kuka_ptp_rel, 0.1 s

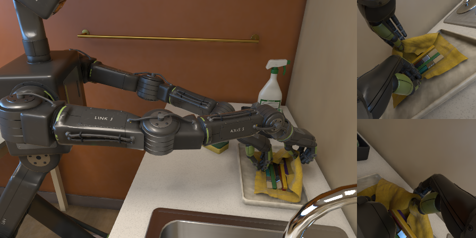R joints 83 10 -70 24 69 -40 7, 789 -161 994, 22 11 -97, 97 12 23, 0, tips 16 45 122, 22 58 125, 4 55 124, -12 52 122, -27 55 109. L joints 77 -13 -80 30 49 -41 31, 694 -122 930, 18 -7 -98, -91 37 -20, 0, tips 16 -45 122, 21 -58 126, 4 -51 123, -13 -51 122, -27 -53 110. Torso joints 441. Base. Camera 341 -809 1483, 10 88 -46, 99 -11 0

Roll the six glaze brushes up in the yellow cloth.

R: GRIP(0.2)
L: PTP_REL {A1 0.06, A2 -0.10, A3 0.09, A4 -0.25, A5 0.13, A6 0.03, A7 -0.23}
L: SET_index({index_x 0.1, index_y 1.2, index_z -0.4})
L: SET_little({little_x 0.0, little_y 0.7, little_z -1.0})
